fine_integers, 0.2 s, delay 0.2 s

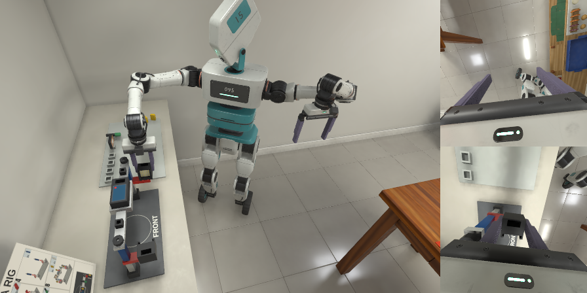R 585 -266 192, 1 -1 -100, -47 88 -2, 58. L 316 415 348, 0 0 -100, 48 -88 0, 128. Base. Camera 1191 236 989, -72 -18 -67, -28 96 4
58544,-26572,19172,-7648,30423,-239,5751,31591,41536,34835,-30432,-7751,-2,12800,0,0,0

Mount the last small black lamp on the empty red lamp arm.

58281,-26722,18174,-8401,30259,-187,4755,31577,41549,34834,-30433,-7752,-4,12800,0,0,0
